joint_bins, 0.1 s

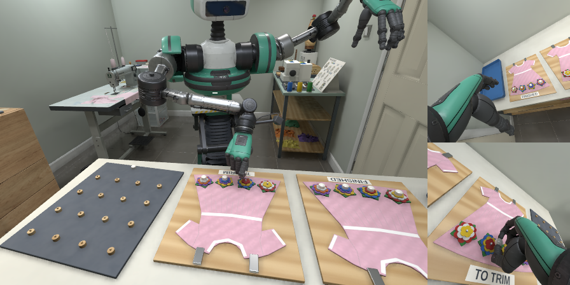R joints 85 15 -98 92 -138 91 -71, 521 5 847, 2 0 -100, 89 -45 2, 6, tips 18 32 106, 18 61 108, 7 45 65, -11 43 57, -22 41 52. L joints 17 110 19 103 106 -77 20, 446 396 1221, 0 0 -100, -100 0 0, 96, tips 15 12 123, 21 -106 124, 4 -106 125, -13 -107 122, -28 -104 102. Torso joints 247. Base. Camera 1083 -152 1264, -89 10 -45, 13 99 -3

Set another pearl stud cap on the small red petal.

127 126 127 125 127 127 128 0 128 128 128 128 128 128 128 128 128 128 128 128 128 128 128 128 128 128 128 128 128 128 255 128 128 128 128 128 128 128 128 128 128 128 128 128 128 128 128 128 128 128
